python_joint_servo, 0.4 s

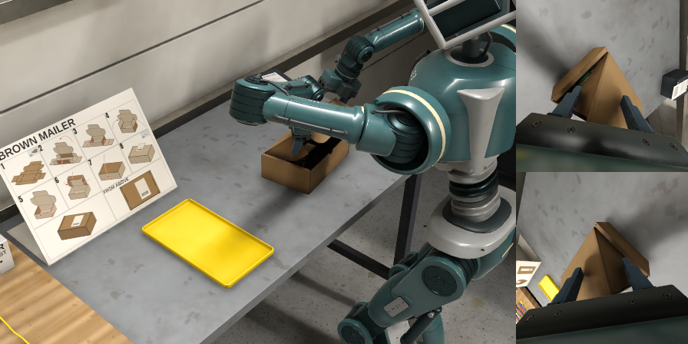R joints 92 44 -103 115 73 -56 106, 463 -92 141, 30 31 -90, -43 -80 -41, 70. L joints 105 36 -117 121 67 -55 139, 439 77 143, 37 -21 -91, 63 -66 41, 70. Torso joints 411. Base. Camera -483 1277 1120, 54 -61 -59, -76 -65 -1
right.servo_j([1.598, 0.760, -1.793, 2.001, 1.282, -0.986, 1.848])
right.gripper.move(0.070)
left.servo_j([1.826, 0.620, -2.045, 2.110, 1.166, -0.956, 2.433])
left.gripper.move(0.070)
torso.move(0.411)
base.move(0.000, 0.000, 0.000)

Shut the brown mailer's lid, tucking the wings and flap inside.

right.servo_j([1.599, 0.757, -1.792, 1.994, 1.289, -0.989, 1.842])
left.servo_j([1.817, 0.619, -2.045, 2.105, 1.170, -0.952, 2.430])
left.gripper.move(0.067)
